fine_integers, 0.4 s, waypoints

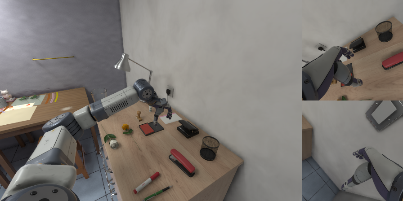R 529 -332 297, 0 0 -100, 100 0 0, 96, tips 15 -12 123, 21 106 124, 4 106 125, -13 107 122, -28 104 102. L 587 386 196, 0 0 -100, -99 15 0, 82, tips 15 1 124, 23 -95 125, 6 -95 125, -10 -41 66, -22 -39 59. Head 41 28. Camera 119 60 606, 67 58 -46, 65 -76 0
52909,-33179,29674,-22191,-22217,-22,9600,1493,-1202,12307,2111,10564,12424,394,10632,12533,-1255,10668,12163,-2815,10435,10223,58673,38649,19601,20434,-23841,25,8153,1543,125,12434,2347,-9514,12541,588,-9542,12530,-966,-4064,6576,-2161,-3866,5939,7122,4807

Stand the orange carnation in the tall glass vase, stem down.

52902,-33197,29665,-22195,-22221,-2,9600,1492,-1200,12307,2112,10562,12425,393,10631,12533,-1256,10666,12164,-2815,10434,10224,57058,53323,16206,19413,-24643,61,8137,1518,156,12407,2342,-9509,12541,590,-9523,12530,-968,-4070,6571,-2126,-3864,6012,7120,4808
